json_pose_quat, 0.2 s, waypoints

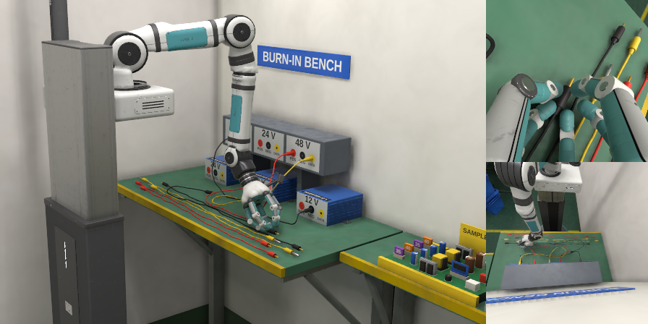R 412 -269 27, 3 -64 -77, -96 19 -19, 26, tips 0 -21 146, 20 -7 147, 12 17 147, -12 17 147, -20 -7 147. Base. Camera -895 -1759 752, 60 75 -25, 78 -62 1
{"arm": {"position": [0.412, -0.269, 0.027], "rotation": [0.196, 0.572, -0.746, 0.281], "gripper": 0.026, "thumb": [0.000, -0.021, 0.146], "index": [0.020, -0.007, 0.147], "middle": [0.012, 0.017, 0.147], "ring": [-0.012, 0.017, 0.147], "little": [-0.020, -0.007, 0.147]}, "base": [0.000, 0.000, 0.000]}

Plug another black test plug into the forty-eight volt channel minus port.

{"arm": {"position": [0.412, -0.268, 0.021], "rotation": [0.195, 0.573, -0.745, 0.281], "gripper": 0.019, "thumb": [0.000, -0.017, 0.146], "index": [0.015, -0.005, 0.147], "middle": [0.009, 0.013, 0.147], "ring": [-0.009, 0.013, 0.147], "little": [-0.014, -0.005, 0.147]}}
